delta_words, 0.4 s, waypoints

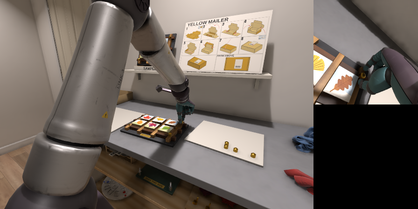R 126 286 661, 0 100 0, 48 0 87, 13, tips 15 27 124, 15 66 126, 7 43 68, -10 41 60, -21 39 55. Base. Camera 1153, 0 30 96, 100 1 0

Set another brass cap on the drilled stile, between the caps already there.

R right 15 up 24 near 19 cw 4 close 1t500501500i500499500m500500502r500499505l500500503 B500500500
